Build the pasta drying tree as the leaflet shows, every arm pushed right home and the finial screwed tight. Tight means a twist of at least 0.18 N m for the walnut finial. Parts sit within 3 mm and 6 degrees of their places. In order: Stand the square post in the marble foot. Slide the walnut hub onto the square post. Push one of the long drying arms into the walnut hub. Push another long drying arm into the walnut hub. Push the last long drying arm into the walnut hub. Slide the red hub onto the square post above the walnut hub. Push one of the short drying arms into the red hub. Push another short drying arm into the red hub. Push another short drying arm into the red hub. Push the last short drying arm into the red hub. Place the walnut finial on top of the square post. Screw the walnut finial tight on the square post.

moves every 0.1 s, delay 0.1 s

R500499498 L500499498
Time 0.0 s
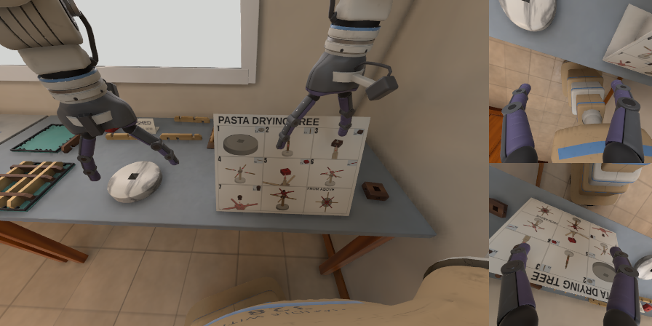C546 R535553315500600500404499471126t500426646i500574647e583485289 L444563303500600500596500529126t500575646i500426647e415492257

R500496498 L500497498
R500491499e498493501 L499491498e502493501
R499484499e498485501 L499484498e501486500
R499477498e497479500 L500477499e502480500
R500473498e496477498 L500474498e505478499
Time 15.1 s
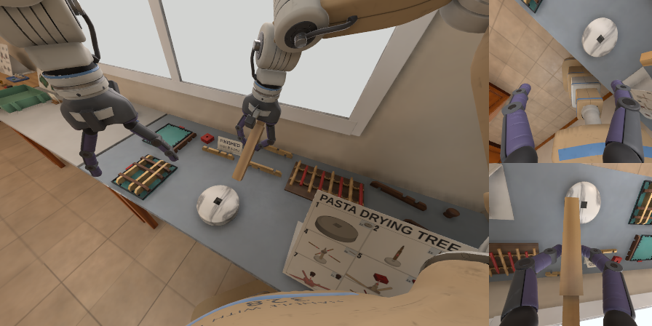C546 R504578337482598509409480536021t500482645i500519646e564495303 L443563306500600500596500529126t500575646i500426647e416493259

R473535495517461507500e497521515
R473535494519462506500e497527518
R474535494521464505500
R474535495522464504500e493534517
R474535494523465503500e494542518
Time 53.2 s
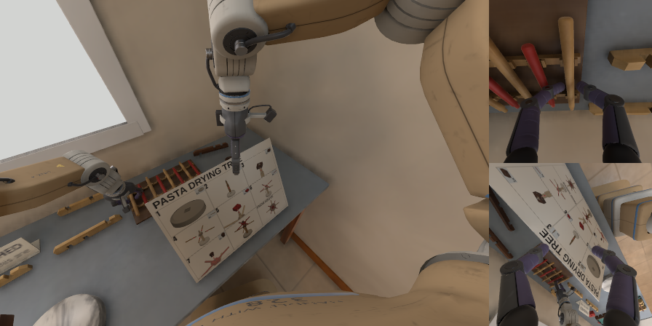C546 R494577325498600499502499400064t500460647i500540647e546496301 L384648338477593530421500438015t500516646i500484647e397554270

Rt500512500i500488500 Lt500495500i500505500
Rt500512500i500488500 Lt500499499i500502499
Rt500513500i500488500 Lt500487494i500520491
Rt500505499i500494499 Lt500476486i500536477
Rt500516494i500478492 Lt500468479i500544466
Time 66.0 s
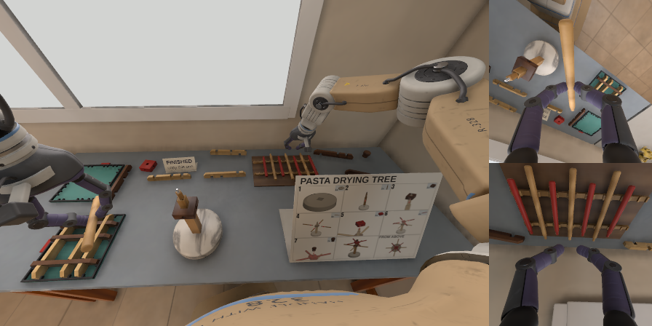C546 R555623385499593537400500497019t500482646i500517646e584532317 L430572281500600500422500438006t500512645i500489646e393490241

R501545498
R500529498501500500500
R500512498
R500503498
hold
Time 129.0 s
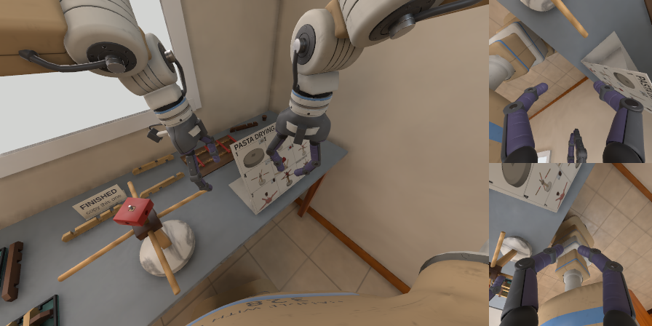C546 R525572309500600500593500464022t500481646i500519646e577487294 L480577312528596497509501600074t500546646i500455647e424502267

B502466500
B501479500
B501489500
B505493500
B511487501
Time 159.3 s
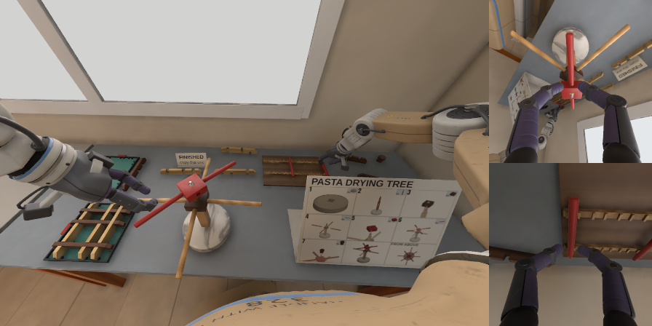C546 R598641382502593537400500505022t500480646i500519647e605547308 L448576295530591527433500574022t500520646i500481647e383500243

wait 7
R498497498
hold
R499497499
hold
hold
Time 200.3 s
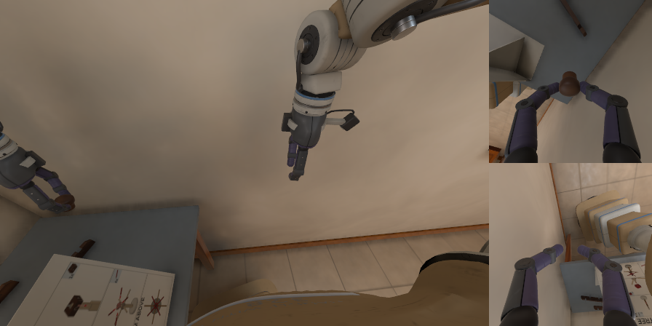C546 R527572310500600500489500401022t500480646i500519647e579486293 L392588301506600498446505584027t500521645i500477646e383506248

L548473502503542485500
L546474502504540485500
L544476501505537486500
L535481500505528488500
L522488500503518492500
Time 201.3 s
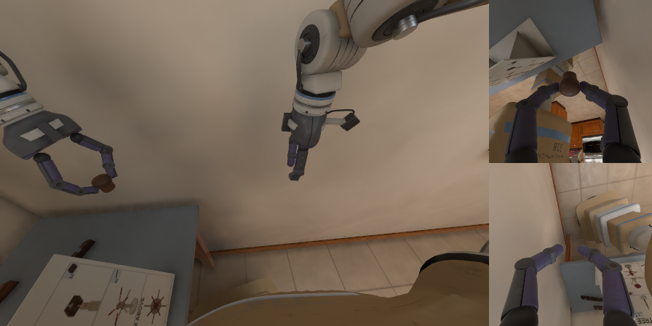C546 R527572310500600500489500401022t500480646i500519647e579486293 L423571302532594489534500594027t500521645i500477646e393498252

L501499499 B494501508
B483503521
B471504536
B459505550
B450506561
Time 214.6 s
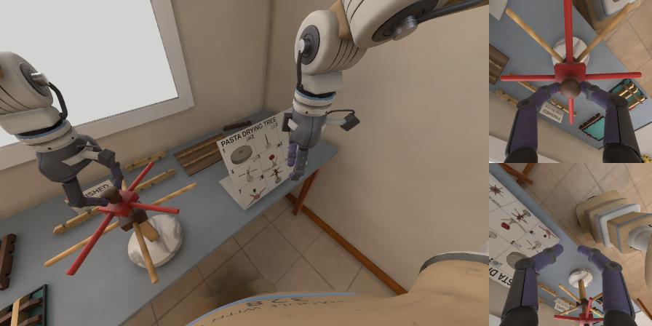C546 R527572310500600500489500401022t500480646i500519647e579486293 L423580299499600500478500402027t500522646i500478646e396497253

L500498499499557500500
L501498499499557500500e507493499
L501499499500556500500
L500498498500556500500
L500498498500556500500
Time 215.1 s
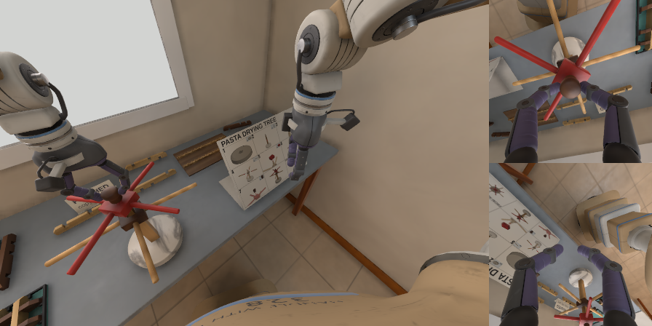C546 R527572310500600500489500401022t500480646i500519647e579486293 L423580300499600500405499470027t500522646i500478646e399494251

L500498499499556500500e502501502
L500498499499556500500
L501499499500557500500e500502502
L501499499500556500500e499503502
L500498498500557500500
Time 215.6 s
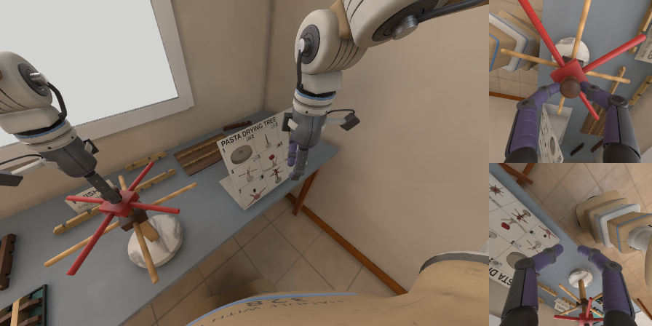C546 R527572310500600500489500401022t500480646i500519647e579486293 L423580299499600500425500566027t500522646i500478646e400493251

L500498498500556500500e501501502
L501498499500557500500
L501499499500557500500e500502503
L500499499500556500500
L500498498500557500500e501502502
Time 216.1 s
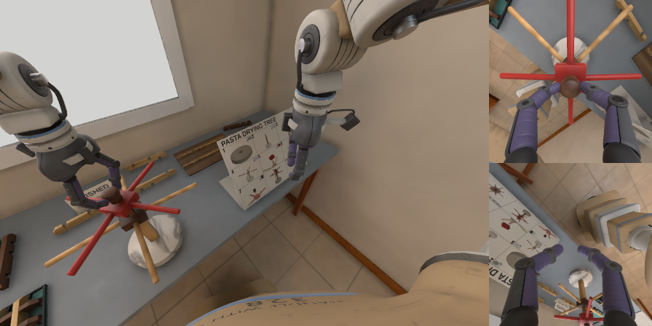C546 R527572310500600500489500401022t500480646i500519647e579486293 L423580300499600500519500598027t500522646i500478646e399493251

L500498498500556500500
L500499499500557500500e502500502
L501498499500555500500e501501503
L501498499499556500500
L500499498499557500500e501502502
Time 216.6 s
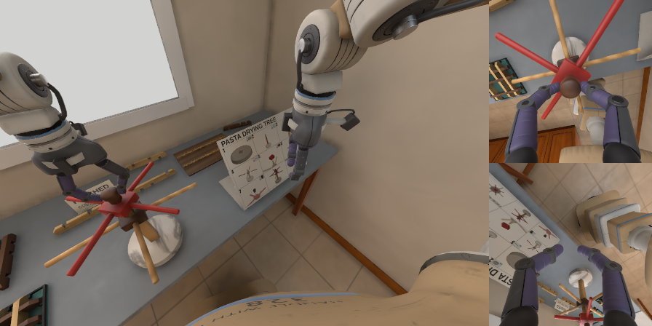C546 R527572310500600500489500401022t500480646i500519647e579486293 L423580300499600500594501534027t500522646i500478646e399493251

L500499498500556500500
L500498499500556500500
L500498499500556500500
L501498499500545500500
L501498498500522500500
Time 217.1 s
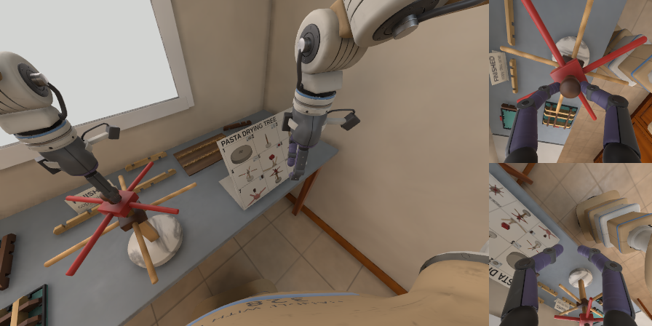C546 R527571310500600500489500401022t500480646i500519647e579486293 L423580299499600500577501436027t500522646i500478646e401491250

hold
L500498499
hold
Lt500490497i500515495
Lt500499500i500501500
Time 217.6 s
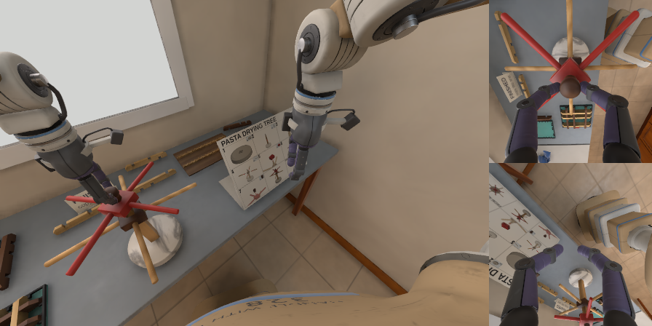C546 R527571310500600500489500401022t500480646i500519647e579486293 L423580299499600500563500422027t500522646i500478646e402490250

L500498499500499500500t500502500i500498500
L500499499500498500500t500504500i500496500
L500499498500494500500t500504500i500496500
L500499498500488500500
L500499499500475500500t500502500
L500499499501457500500
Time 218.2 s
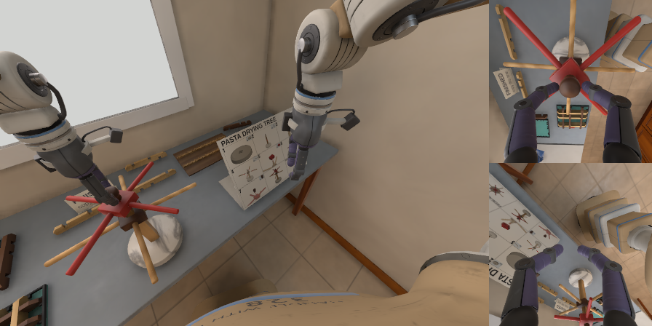C546 R527571310500600500489500401022t500480646i500519647e579486293 L423580299499600500570500429037t500527646i500473647e401491250

L501499499501445500500t500501500
L501499498500442500500
L500499498500442500500
L500499499500441500500
L500499499501440500500e497506504
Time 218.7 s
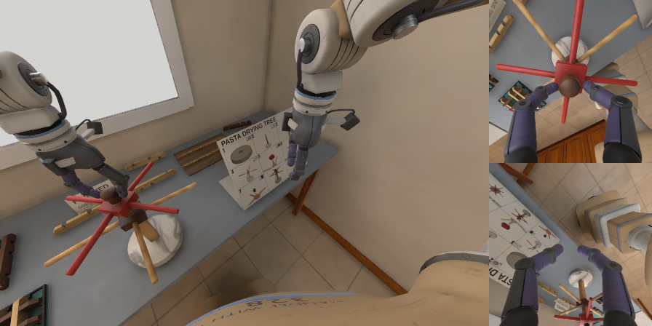C546 R527571310500600500489500401022t500480646i500519647e579486293 L423580299500600500599500514039t500528646i500473647e398495252

L500499499501440500500
L500499498500442500500
L500499499500442500500e502502503
L500499499500441500500
L501498498500441500500e503498501
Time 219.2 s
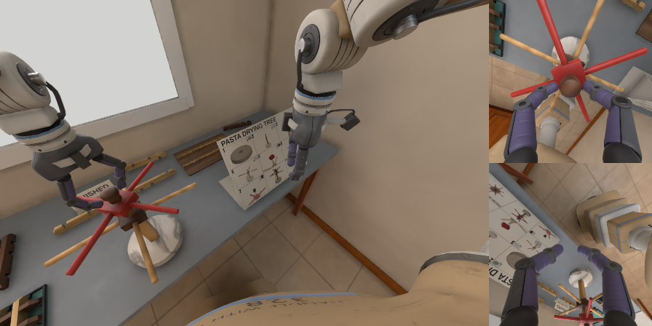C546 R527571310500600500489500401022t500480646i500519647e579486293 L423580300500600500533500594039t500528646i500473647e396498253

L501498498500441500500
L501498499500441500500e503499502
L500500499500442500500e502500502
L500499499500442500500e502500502
L500499499500442500500e502500501
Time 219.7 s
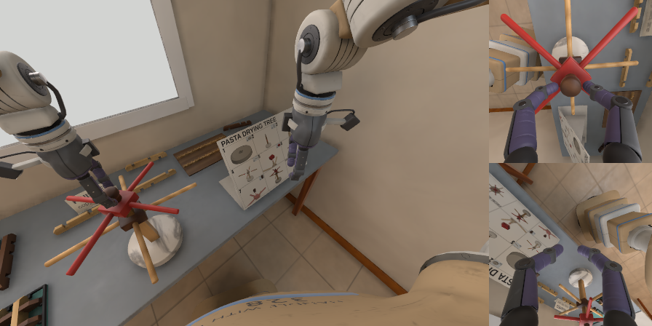C546 R527572310500600500489500401022t500480646i500519647e579486293 L423580300500600500431500573039t500528646i500473647e396497253

L500498499500441500500
L500498498500440500500e501501501
L500499498500441500500
L500499499500441500500e502499501
L500499499500441500500
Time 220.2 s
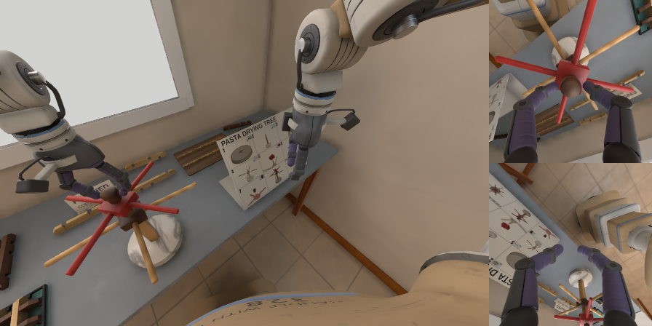C546 R527571310500600500489500401022t500480646i500519647e579486293 L423580299500600500403500474039t500528646i500473647e396498253

L500499499500440500500e500501502
L500499499500441500500e501500500
L501499498500440500500
L501499498500441500500e498505503
L500499499500454500500e499501501
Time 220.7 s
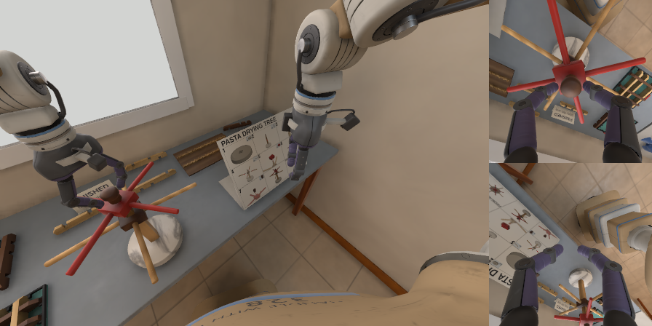C546 R527571310500600500489500401022t500480646i500519647e579486293 L423580300500600500478500402039t500528646i500473647e395498253

L500499499500477500500
hold
hold
hold
Lt500495500i500505500
hold
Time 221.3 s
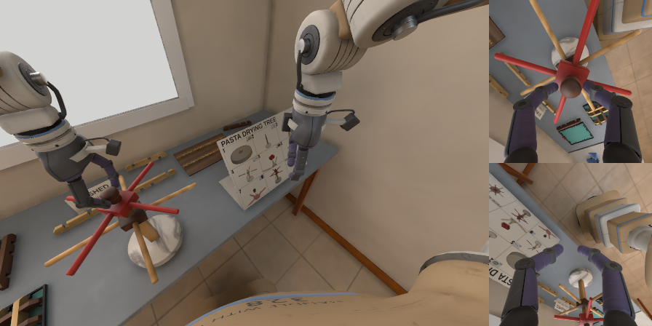C546 R527572310500600500489500401022t500480646i500519647e579486293 L423580300500600500520499402039t500528646i500473647e395498253

Lt500495500i500505500
Lt500495500i500505500
Lt500496499i500506498
Lt500489496i500517494
Lt500482492i500527488
Lt500480492i500529488
L500498498501512500500i500529487
L500498498501534500500
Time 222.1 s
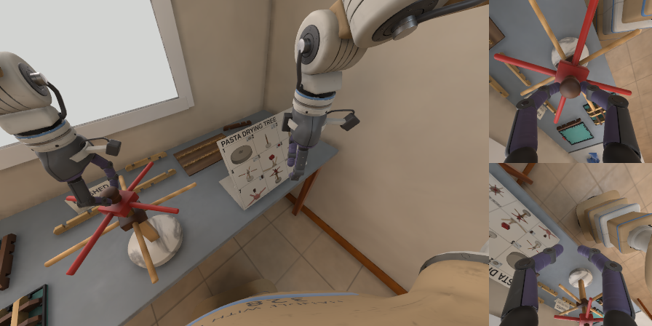C546 R527572310500600500489500401022t500480646i500519647e579486293 L423580300500600500519499402027t500522646i500478646e395498253

L500498499500550500500i500529488e506494498
L501498499500556500500
L501498499500556500500
L501498499500557500500e507492498
L500499499500556500500
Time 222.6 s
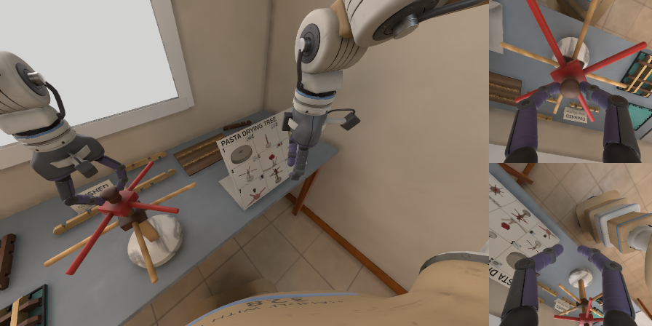C546 R527571310500600500489500401022t500480646i500519647e579486293 L423580299500600500440500420027t500522646i500478646e397496252

L500499499500556500500
L500498498500557500500e502499500
L500498499500557500500
L500499499500556500500e500501502
L501498499501557500500
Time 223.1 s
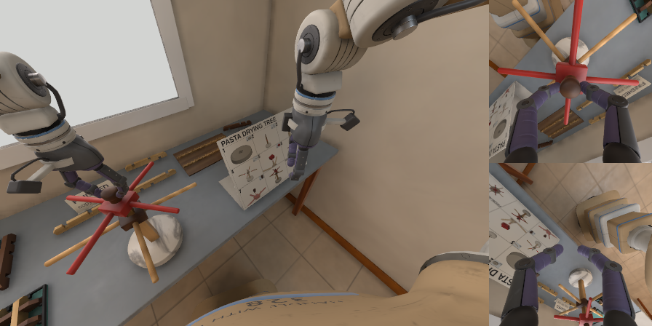C546 R527572310500600500489500401022t500480646i500519647e579486293 L423580300500600499400500510027t500522646i500478646e399493251

L501498498501557500500e499502501
L501499498500556500500
L500499499500556500500e501502502
L500498499500556500500
L500498499500557500500e500502502
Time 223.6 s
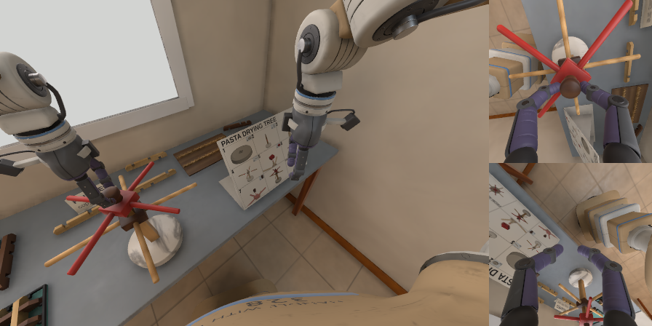C546 R527571310500600500489500401022t500480646i500519647e579486293 L423580300500600500457500590027t500522646i500478646e399493251

L501499499501557500500
L501499499501557500500e499502502
L500498498500556500500
L500498498500556500500e501501502
L500499499500557500500
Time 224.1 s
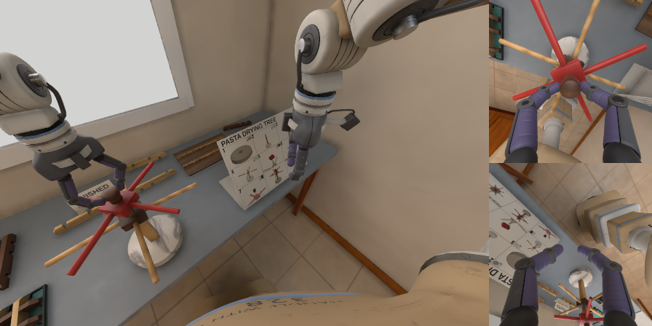C546 R527572310500600500489500401022t500480646i500519647e579486293 L423581300500600500556500583027t500522646i500478646e399493251

L501499499500557500500e502500501
L501498498501557500500e499502502
L500498498501556500500
L500499499500556500500
L500498499500557500500
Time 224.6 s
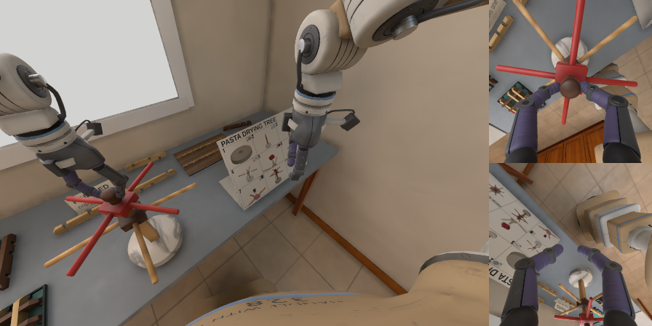C546 R527572310500600500489500401022t500480646i500519647e579486293 L423581300500600500600500494027t500522646i500478646e399493251

L500498499500556500500
L500499499500545500500
L500498499500521500500
L500498498500506499500
hold
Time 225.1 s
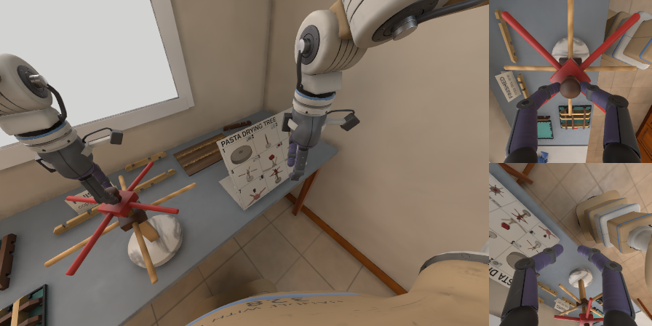C546 R527572310500600500489500401022t500480646i500519647e579486293 L423581300500600500564500423027t500522646i500478646e401490250

hold
L501498499500499500500t500486495i500521492
Lt500496499i500506499
L501498499500499500500t500501500i500499500
L500499499500497500500t500503500i500497500
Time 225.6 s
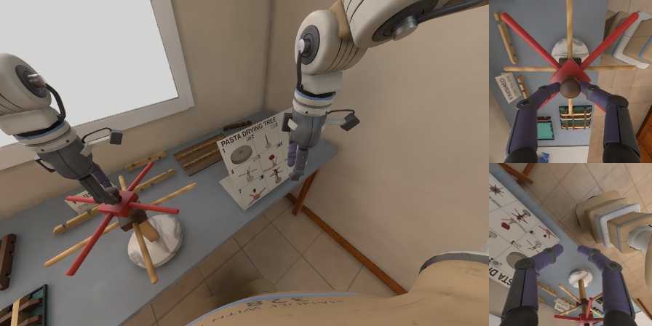C546 R527572310500600500489500401022t500480646i500519647e579486293 L423581300501600500564499423028t500522646i500478646e401491250

L500499498500491500500t500504500i500496500
L500499498500482500500
L500499499500466500500t500502500
L500499499500451501500t500502500i500498500
L501499499500443501500
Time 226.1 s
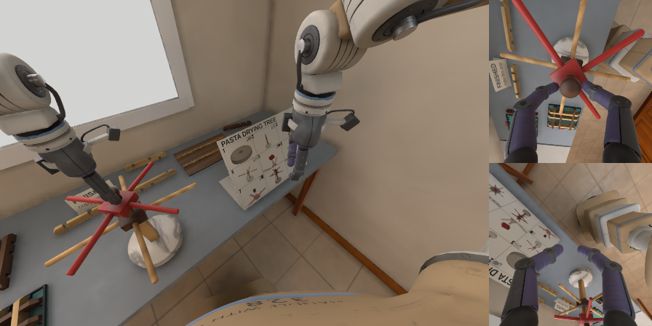C546 R527572310500600500489500401022t500480646i500519647e579486293 L422581300501600500583499445037t500527646i500473647e400492250

L501499499500441500500e496507504
L500499498500441500500
L500499498500442500500
L500499499500442500500
L500499499500441500500
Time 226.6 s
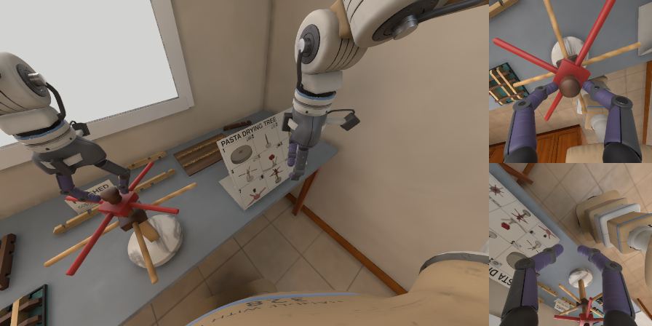C546 R527572310500600500489500401022t500480646i500519647e579486293 L423580300500600500589500546040t500528646i500472647e397495252

L501498498500442500500
L501499498500442500500e502500502
L501499499500440500500
L501498499500441500500e504499502
L500499499500441500500e503499501
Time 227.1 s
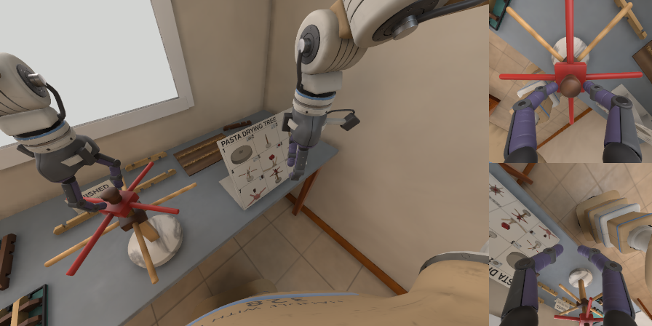C546 R527572310500600500489500401022t500480646i500519647e579486293 L423581300500600500500500600040t500528646i500472647e395498253

L500499498500440500500
L500499498500441500500e502500502
L500499499500440500500
L501498499500442500500e503499502
L501499499500441500500
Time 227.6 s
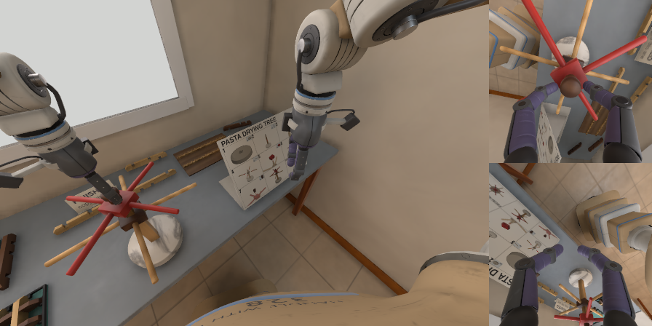C546 R527572310500600500489500401022t500480646i500519647e579486293 L423581300500600500412500547040t500528646i500472647e395498253

L501499498500442500500e503499501
L500499498500441500500
L500498498500441500500e500502502
L500499499500441499500e501499500
L500499499500442500500
